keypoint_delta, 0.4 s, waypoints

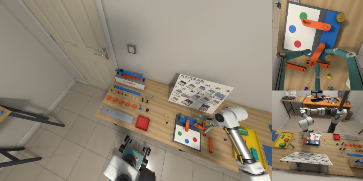R 527 795 115, -5 100 -7, 59 9 80, 53, tips 0 -33 199, 29 17 199, -29 16 200. Base. Camera 1682, -1 87 50, 100 1 0

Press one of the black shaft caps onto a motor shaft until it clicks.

R390467514515503504490498509t500500500i499500500m501500500 B500500500
